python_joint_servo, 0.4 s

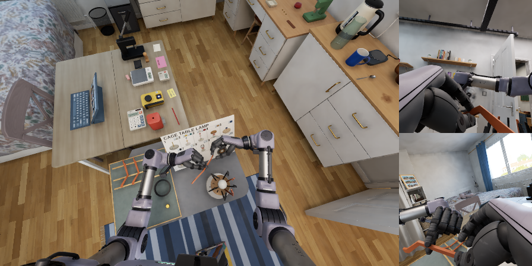R joints 12 4 86 83 -101 -27, 385 -56 307, -62 62 -48, 56 78 29, 15, tips 15 32 124, 22 61 125, 5 61 125, -11 40 66, -27 38 60. L joints -6 0 93 101 -86 -55, 325 -8 310, -30 -90 -32, -54 44 -72, 0, tips 15 -37 124, 21 -55 125, 5 -45 62, -12 -43 56, -28 -40 51. Torso joints 639. Base. Head 5 69. Camera 216 5 1006, 36 3 -93, 9 -100 0
right.servo_j([0.201, 0.063, 1.493, 1.443, -1.760, -0.475])
right.gripper.move(0.015)
right.move_thumb(0.015, 0.032, 0.124)
right.move_index(0.022, 0.061, 0.125)
right.move_middle(0.005, 0.061, 0.125)
right.move_ring(-0.011, 0.040, 0.066)
right.move_little(-0.027, 0.038, 0.060)
left.servo_j([-0.100, 0.001, 1.618, 1.754, -1.498, -0.959])
left.gripper.move(0.000)
left.move_thumb(0.015, -0.037, 0.124)
left.move_index(0.021, -0.055, 0.125)
left.move_middle(0.005, -0.045, 0.062)
left.move_ring(-0.012, -0.043, 0.056)
left.move_little(-0.028, -0.040, 0.051)
torso.move(0.639)
base.move(0.000, 0.000, 0.000)
head.move(0.089, 1.199)

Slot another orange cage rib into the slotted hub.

right.servo_j([0.176, 0.059, 1.532, 1.436, -1.743, -0.493])
right.move_thumb(0.015, 0.031, 0.124)
right.move_index(0.022, 0.062, 0.125)
right.move_little(-0.027, 0.038, 0.059)
left.move_thumb(0.024, -0.065, 0.112)
left.move_index(0.019, -0.028, 0.111)
left.move_little(-0.027, -0.040, 0.051)
